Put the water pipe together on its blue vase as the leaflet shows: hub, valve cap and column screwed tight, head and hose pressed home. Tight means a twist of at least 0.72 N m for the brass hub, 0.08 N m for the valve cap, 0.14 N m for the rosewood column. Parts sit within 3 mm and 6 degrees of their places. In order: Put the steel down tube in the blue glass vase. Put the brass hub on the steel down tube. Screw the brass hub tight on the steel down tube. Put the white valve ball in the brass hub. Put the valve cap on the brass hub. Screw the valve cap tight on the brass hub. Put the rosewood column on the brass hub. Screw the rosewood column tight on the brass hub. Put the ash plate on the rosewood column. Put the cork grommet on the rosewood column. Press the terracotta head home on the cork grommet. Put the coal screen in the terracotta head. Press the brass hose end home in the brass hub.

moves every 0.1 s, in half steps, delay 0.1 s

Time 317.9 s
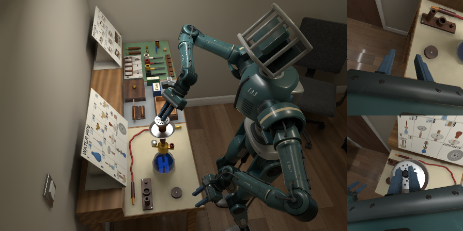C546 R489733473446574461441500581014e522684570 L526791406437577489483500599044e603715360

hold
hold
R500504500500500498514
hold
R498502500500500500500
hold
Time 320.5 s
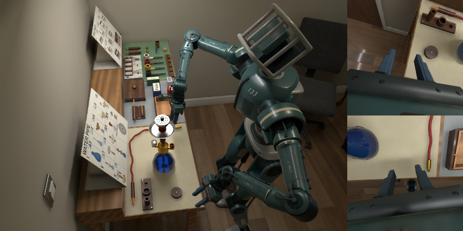C546 R504787522488599491476506597044e529706595 L526791406437577489483500599044e604715360

R506584562508512487500
R509578560508512487500
R508562550507508491500e505518505
R507540533505504495500
R503520517503502496500
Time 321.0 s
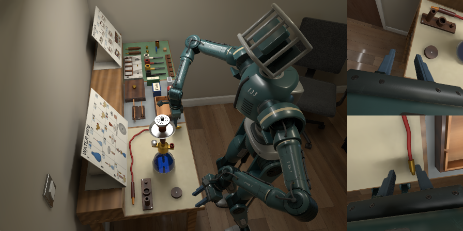C546 R506808538499600499486501599044e532714598 L526791406437577489483500599044e604715360

R503508509
hold
hold
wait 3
R500500498
hold
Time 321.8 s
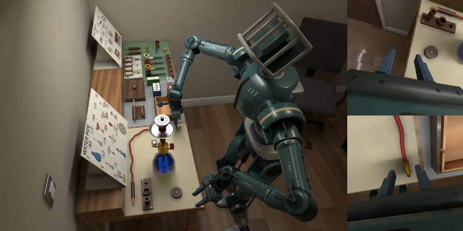C546 R507811540500600500487500599044e532715598 L526791406437577489483500599044e603715360

R500500498
hold
hold
R504508503
R507516505500502500500
R507530507
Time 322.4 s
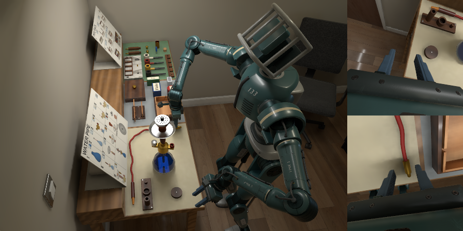C546 R507812540500600500487500599044e532716598 L526791406437577489483500599044e603715360

R505540505
R504540503
R500530500
R500520500
R500512500
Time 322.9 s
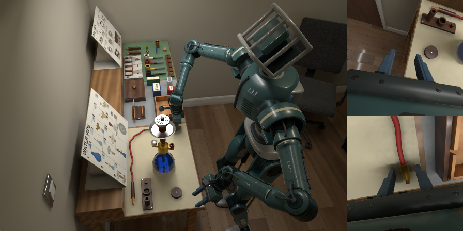C546 R508821541500600500487500599044e532720596 L526791406437577489483500599044e603715360

hold
R500502500
R500500500500500500460
R500500500500500500460
R500500500500500500460
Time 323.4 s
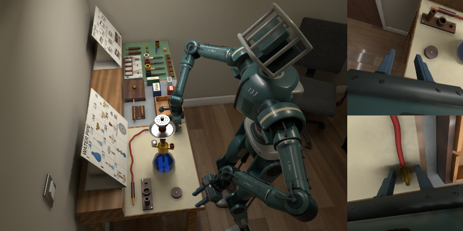C546 R508822541500600500487500599044e532721596 L526791406437577489483500599044e603715360

R500500500500500500465
hold
hold
hold
hold
R500488500
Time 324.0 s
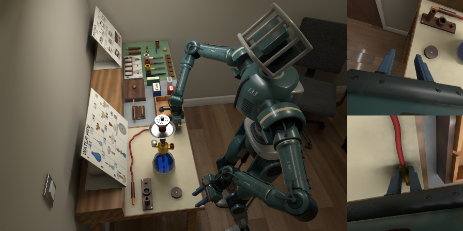C546 R508822541500600500487500599017e532721596 L526791406437577489483500599044e603715360

R500474498
R499456494499500504500
R499440484499500508500
R495428465497500520500
R492426448497500532500e496470501
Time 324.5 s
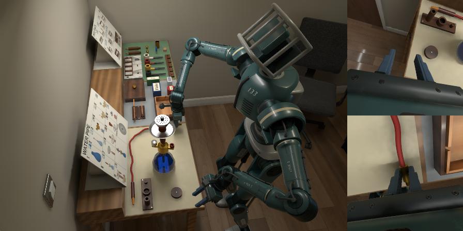C546 R508815540498600500487500599017e533717598 L526791406437577489483500599044e603715360

R489428442496498540500e489476490
R485432441493498545500
R484440449492500547500
R483448455492500549500
R482456461492498549500
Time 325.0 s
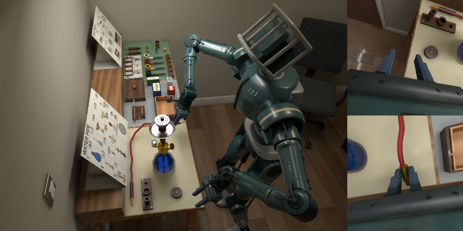C546 R504794525461592494487500599017e531713596 L526791406437577489483500599044e604715360

R481460465492498549500
R484464463492498549500
R484466459494500550500
R486466451494500550500
R489464442492500549500
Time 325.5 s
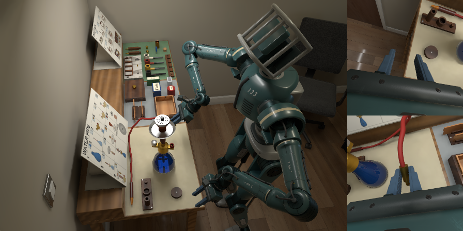C546 R500785516428568488485501599017e527720589 L526791406437577489483500599044e604715360

R495462428492500549500
R497462417494500550500e474538397
R501460405495498546500e480532385
R504460399496498540500e488526385
R508462400494500536500e502536397
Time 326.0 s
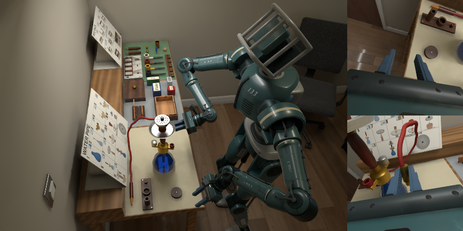C546 R498774494404524485484500599017e520730564 L526791406437577489483500599044e603715360

R509464406495500530500e517550420
R507474430497500520500e520548453
R503484458500498512500e516536476
R501492482501498506500e509518493
hold
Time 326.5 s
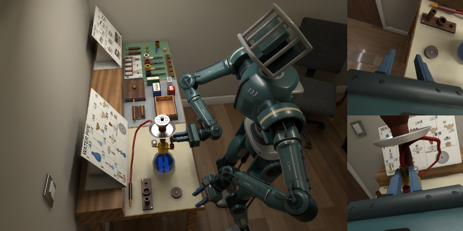C546 R500766473401501484484500599017e523741546 L526791406437577489483500599044e604715360

R500498500
R500500500500500502500
hold
hold
hold
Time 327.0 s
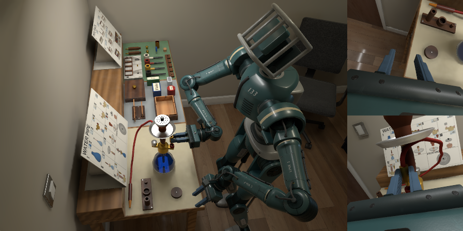C546 R500765472401500484484500599017e524742546 L526791406437577489483500599044e603715360

hold
hold
hold
hold
R500504498502500502500
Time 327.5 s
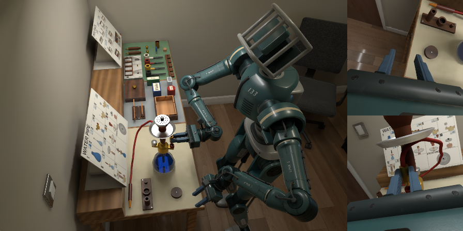C546 R500765472401500484484500599017e524742546 L526791406437577489483500599044e603715360

R501508496503500505500e506514499
R501510496e510520502
R500510500e508516503
R500510500e508512503
R500512500e507514505
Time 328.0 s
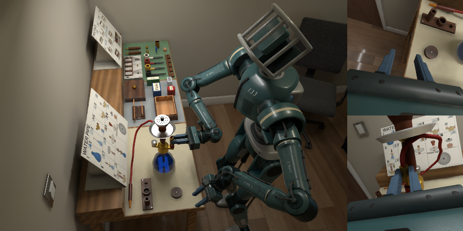C546 R500768472401498484484499599017e525745546 L526791406437577489483500599044e604715360

R500512500e509516506
R500512500e507514505
hold
hold
hold
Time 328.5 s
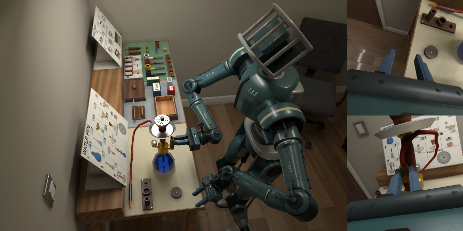C546 R500769472401498484484499599017e527748547 L526791406437577489483500599044e604715360

hold
hold
hold
R498510500
R498514500
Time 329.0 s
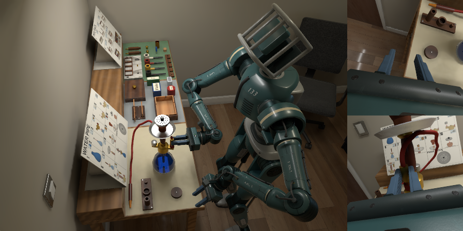C546 R500769472401497484484499599017e527748547 L526791406437577489483500599044e604715360

R498520500
R498522500
R496526499
R496532499
R496530499
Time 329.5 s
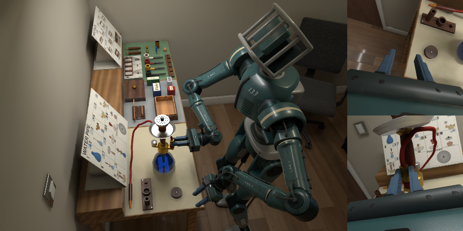C546 R501771472401496484484499599017e528749546 L526791406437577489483500599044e604715360

R498530500
hold
hold
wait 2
R498520500
R498512500
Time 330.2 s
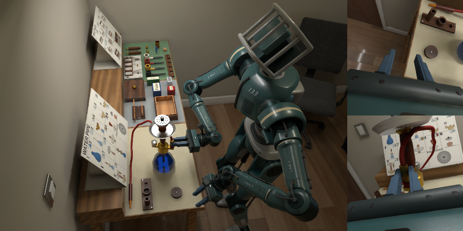C546 R500772472401494485485500599017e528750546 L526791406437577489483500599044e603715360

R500504500
R500498500e503504509
R500496500
hold
hold
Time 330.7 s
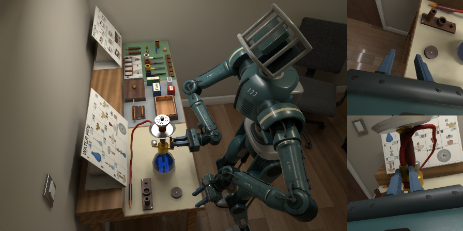C546 R500772472401498484484499599017e528751548 L526791406437577489483500599044e604715360

R500498500
R500500500500500500516
hold
hold
hold
R502502500
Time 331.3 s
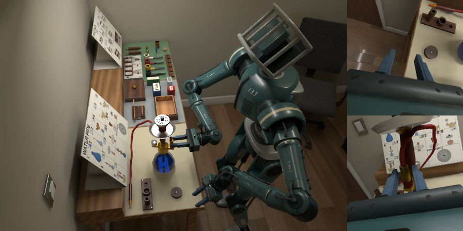C546 R500771472401498484484499599031e528750548 L526791406437577489483500599044e604715360

R510502502e506510501
R522502503e513520506
R539502508e524534512
R550504516500500498511e535546520
R547510538501502494500e542548543
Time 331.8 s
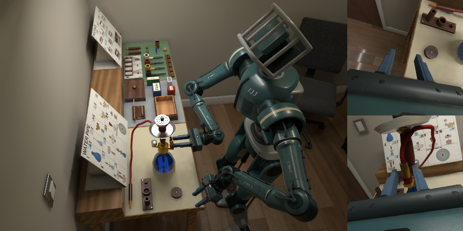C546 R505772472401499484484499599033e531754549 L526791406437577489483500599044e604715360

R533516562502502488500e544542570
R514524587503502480500e551536601
R499530605504504476500e548516617
R491532610504504474500
R487532609502504472500
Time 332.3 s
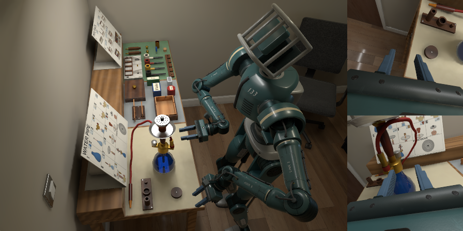C546 R512777491402514486486499599044e543764570 L526791406437577489483500599044e604715360

R483530607502504472500
R483530607502504472500
R481528604502504472500
R482526602502504472500
R484524603502506472500
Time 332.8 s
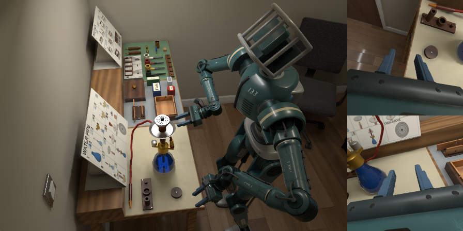C546 R508785520409539490489499599044e551751599 L526791406437577489483500599044e603715360

R487522605503506470500
R493520610503504468500
R498514611501504466500
R508510605501506468500
R512504591503504470500
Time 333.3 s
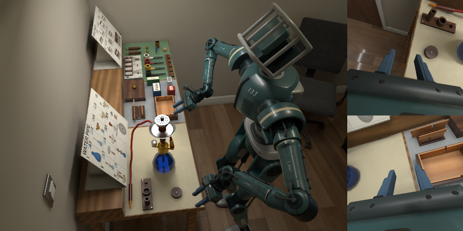C546 R505790546421561494493500600044e564728620 L526791406437577489483500599044e603715360

R512500567501502478500
R510498540500502486500
R505500519
hold
R500502500
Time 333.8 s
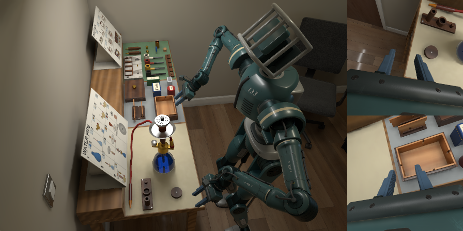C546 R507791564435576497496500600044e575716626 L526791406437577489483500599044e603715360

hold
hold
hold
hold
hold
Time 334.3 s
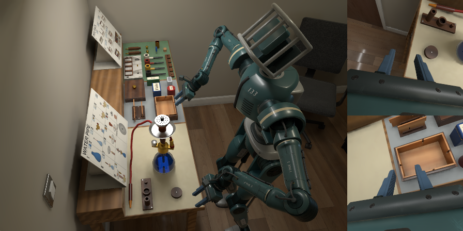C546 R507791565435576497496500600044e574716626 L526791406437577489483500599044e603715360

hold
hold
hold
hold
hold
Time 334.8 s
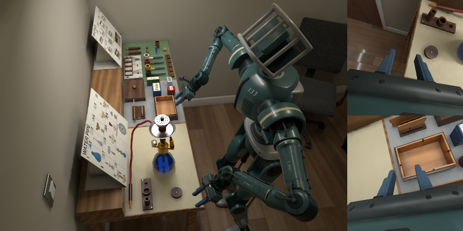C546 R507791565435576497496500600044e574716626 L526791406437577489483500599044e603715360

done
